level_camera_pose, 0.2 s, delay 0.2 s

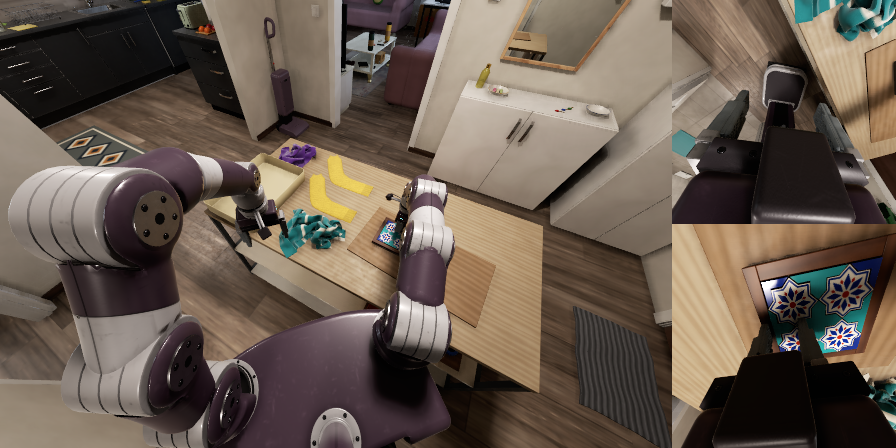R 291 831 597, -1 100 0, -52 -1 -86, 38. L -198 543 353, 0 100 0, 96 0 29, 94. Base. Camera 876, 0 81 59, 100 0 0
R573708399499600500448499414038 L450636338500600500596500529094 B500500500

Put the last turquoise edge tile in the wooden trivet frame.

R573698398499600500448499414078
